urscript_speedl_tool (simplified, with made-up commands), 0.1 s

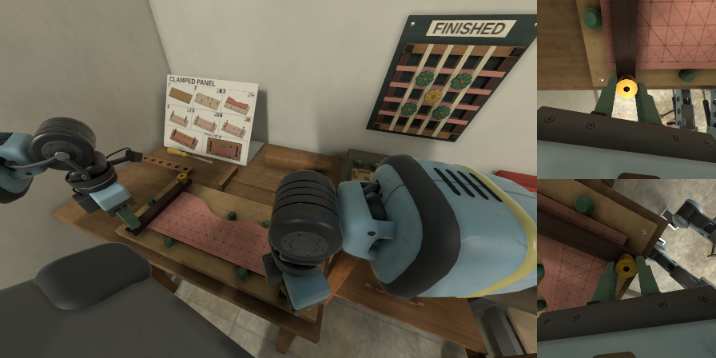R 37 361 118, 0 100 0, 30 0 -95, 29. L -336 360 261, -1 100 -1, 82 0 -57, 28. Base. Head 29 41. Camera 1232, 0 66 75, 100 0 0

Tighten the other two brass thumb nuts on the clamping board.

right: speedl(in_tool([0.000, 0.000, 0.000, -0.01, 0.00, -1.04]), a=5)
right: rq_move(254)
left: speedl(in_tool([0.000, -0.003, 0.001, 0.03, -0.02, -1.01]), a=5)
left: rq_move(255)
set_base([0.000, 0.000, 0.00])
set_head([0.00, 0.00])
